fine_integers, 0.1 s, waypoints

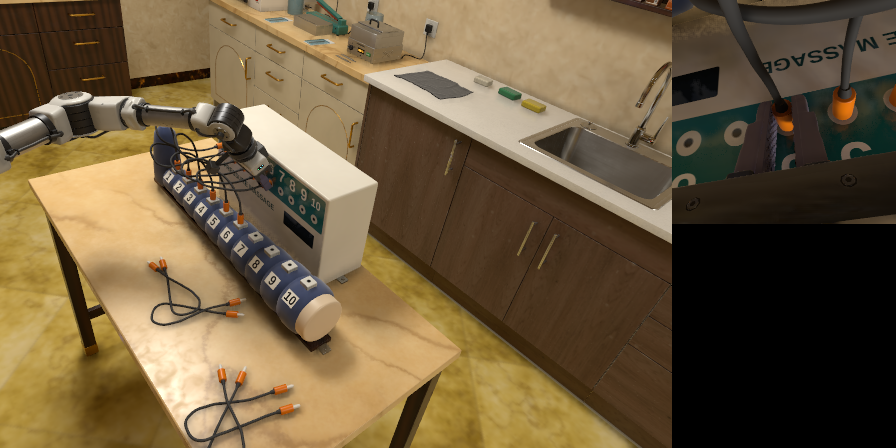R 894 -89 1005, 49 1 -87, 0 100 1, 14. Base. Camera 281 -960 1687, 58 56 -59, 75 -64 13
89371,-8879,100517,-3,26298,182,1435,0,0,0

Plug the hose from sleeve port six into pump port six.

89424,-8914,100519,-64,26258,234,2935,-62,26,-2
